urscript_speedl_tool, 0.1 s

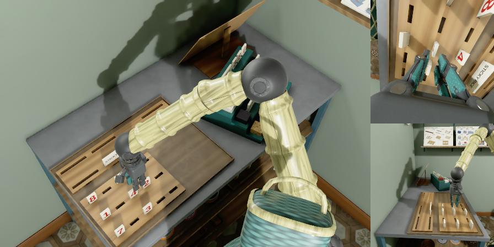R -182 1237 678, 0 100 0, -68 0 73, 22. Base. Camera 1337, 0 80 60, 100 0 0

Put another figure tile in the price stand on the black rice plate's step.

speedl(in_tool([0.038, 0.003, 0.017, 0.00, 0.00, 0.00]), a=5)
rq_move(205)
set_base([0.000, 0.000, 0.00])
